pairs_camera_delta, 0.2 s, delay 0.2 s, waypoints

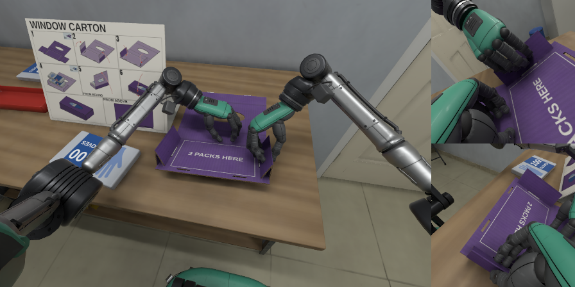R 126 33 502, 10 90 42, -99 4 14, 9, tips 18 31 124, 22 54 123, 4 56 124, -12 54 120, -28 56 109. L 30 -17 591, 26 76 59, -96 14 24, 23, tips 15 -29 123, 20 -67 125, 4 -67 126, -12 -67 122, -28 -69 109. Base. Head 12 45. Camera 476, -2 -62 -78

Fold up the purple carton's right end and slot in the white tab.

R: position x=+1 y=-22 z=-1 rotation rx=-14.1 ry=-1.9 rz=+1.3 grip=-9 thumb thumb_x=+1 thumb_y=+28 thumb_z=-11 index index_x=-2 index_y=-12 index_z=-6 middle middle_x=+0 middle_y=-9 middle_z=-4 ring ring_x=+0 ring_y=-1 ring_z=+0 | L: position x=+0 y=+5 z=+4 rotation rx=-0.3 ry=-0.1 rz=-0.2 grip=+5 thumb thumb_x=-1 thumb_y=+6 thumb_z=+2 index index_x=+0 index_y=+0 index_z=+0 middle middle_x=-1 middle_y=+1 middle_z=-1 ring ring_x=+0 ring_y=+0 ring_z=+0 little little_x=-1 little_y=+0 little_z=+0 | base forward=+0 left=+0 turn_left=+0.0
